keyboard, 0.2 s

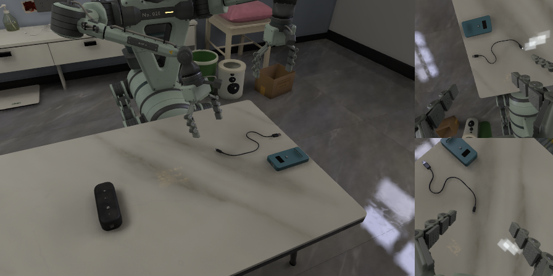R 14 573 772, 30 93 -22, -59 0 -81, 116. L 226 437 899, 0 100 0, -92 0 -40, 116. Camera 688, 1 62 78, 100 -2 0

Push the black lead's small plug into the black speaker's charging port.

R> d8 f12 w1 x40 L> a5 f9 s2 k3 q1 j4 x40
